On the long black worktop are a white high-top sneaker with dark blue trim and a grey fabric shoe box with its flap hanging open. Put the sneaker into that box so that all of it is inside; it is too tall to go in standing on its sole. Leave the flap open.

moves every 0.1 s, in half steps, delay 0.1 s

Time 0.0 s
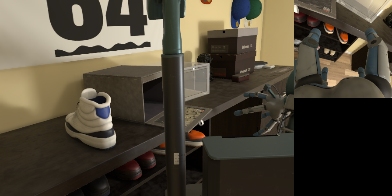C516 R611590480447550569585528545160t500407658i593500658m500593658r407500658e608538393

hold
R500504500
R500518500e500518500
R500534500e500536500
R500548500e500546500
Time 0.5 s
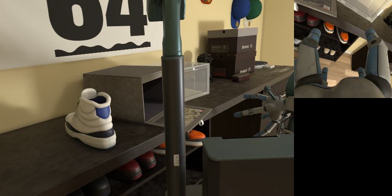C516 R611594480447550569585528545160t500407658i593500658m500593658r407500658e608542393

R500554500e502544500
R500548500e500542500
R500542500e500542500
R500540500e500542500
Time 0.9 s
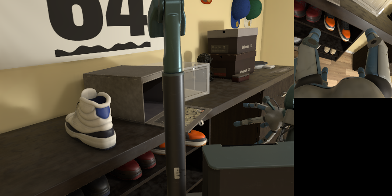C516 R611604480447550569585528545160t500407658i593500658m500593658r407500658e608551393

R500538500e500542500
R500530500e498540500
Re498524500
hold
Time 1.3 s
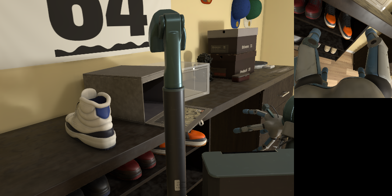C516 R611610480447550569585528545160t500407658i593500658m500593658r407500658e608559393

hold
hold
hold
R499496506501500494500
R498490510500500488500
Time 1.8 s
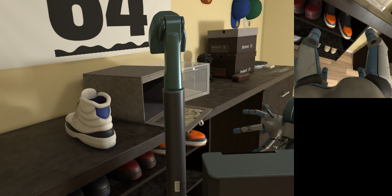C516 R611610480448550569585528545160t500407658i593500658m500593658r407500658e607558393

R495478519500500476500
R493462527502500462500
R492442535505498448500
R490424537508496439500
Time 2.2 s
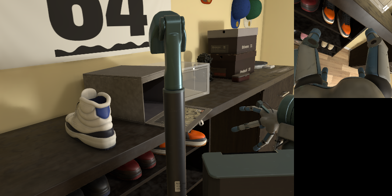C516 R611604484459559569589508545160t500407658i593500658m500593658r407500658e598556391

R486410536511492435500
R481402531513486433500
R475400530514480431500
R465404527515476434500
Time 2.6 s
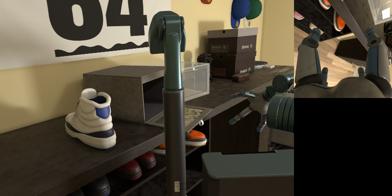C516 R608585492484567572578463551160t500407658i593500658m500593658r407500658e590556386

R454416521516470440500
R449430516516466444500e514514480
R449448514513468449500
R450458508511470457500
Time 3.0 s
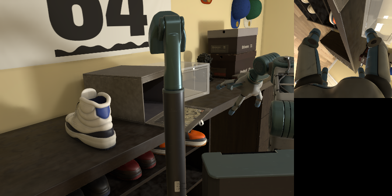C516 R599569496495563578541430559160t500407658i593500658m500593658r407500658e593559383

R455470504510472465500e516540513
R455476501509474469500e486544524
R446476495510474467500
R433472487511472461500
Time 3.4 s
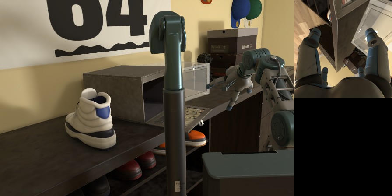C516 R588562497494558581509419558160t500407658i593500658m500593658r407500658e592567386

R417466474513470458500
R405464462514470456500
R399466448516468456500
R397470440517468460500
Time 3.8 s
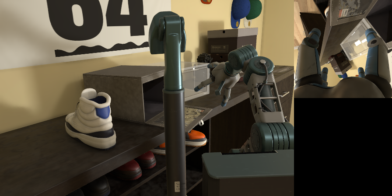C516 R570554490494551586471417548160t500407658i593500658m500593658r407500658e579577391

R398476432518464467500
R399482428519460473500
R403490425517456481500
R406496423516452489500
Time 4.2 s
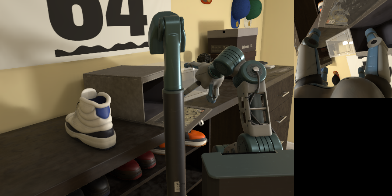C516 R549549475482541589442422524160t500407658i593500658m500593658r407500658e576585392

R409502426515450492500
R413504428513448496500
R412508430511446498500
R412510432509446497500
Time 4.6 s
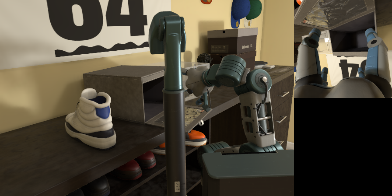C516 R529550459453532582435425493160t500407658i593500658m500593658r407500658e581591395

R412510434506446499500
R410508434506446501500
R408506434506448499500
R404504431504448499500
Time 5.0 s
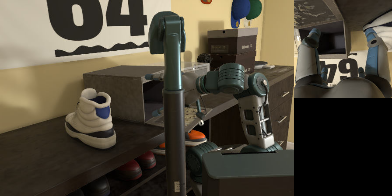C516 R510551445426528562442427464160t500407658i593500658m500593658r407500658e581593399

R400506432504450499500
R404504435506452499500
R415502441506456499500
R427502451504462501500
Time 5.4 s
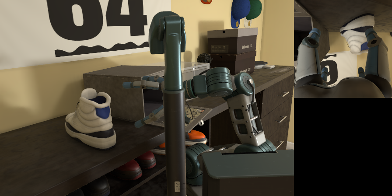C516 R489552430410527536457430443160t500407658i593500658m500593658r407500658e574590399

R449502467502474500500
R469500481502484500500
R485500491
hold
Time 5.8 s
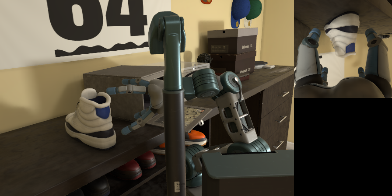C516 R479552423406526522466432435160t500407658i593500658m500593658r407500658e571589398

hold
hold
R491500503
R479502505
